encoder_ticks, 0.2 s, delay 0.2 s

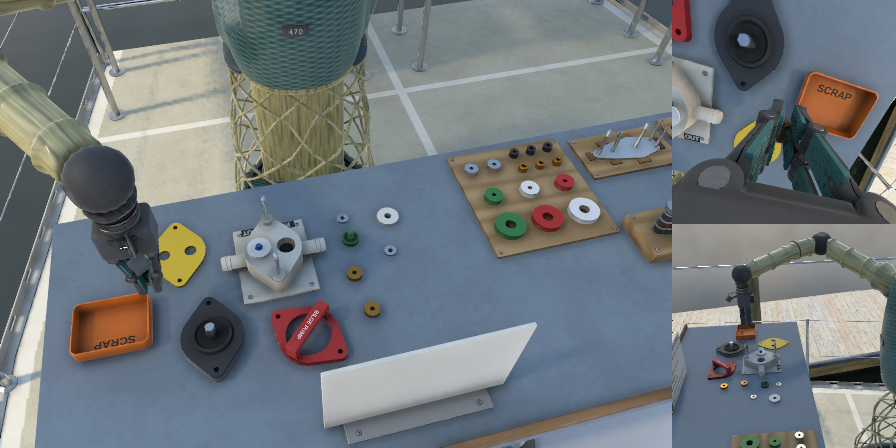R joints 111 48 67 96 104 82 -143, 786 -274 125, -1 0 -100, 13 -99 0, 11. Torso joints 596. Base. Camera 1305 -17 879, -62 6 -78, 10 100 0
3315,2590,2810,3143,3232,2982,424,11,596,0,0,2048

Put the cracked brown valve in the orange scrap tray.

3292,2624,2790,3076,3213,2965,333,0,596,0,0,2048
